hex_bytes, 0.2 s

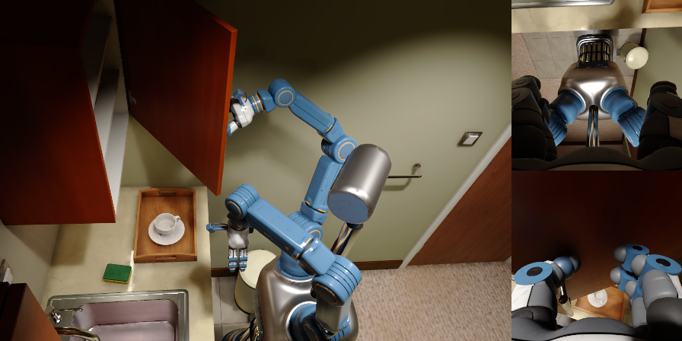R -15 839 940, -88 36 -32, -37 -9 92, 34, tips 0 -29 116, 15 28 117, -16 28 117. L 74 1081 665, 0 100 0, -14 0 99, 115, tips 0 72 116, 15 -71 117, -15 -71 117. Camera 1532, 9 74 67, 99 -13 0

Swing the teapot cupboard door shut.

8C77619E3800800800B33800800800800800800800800800800800800800800800000800800800800800800800800800
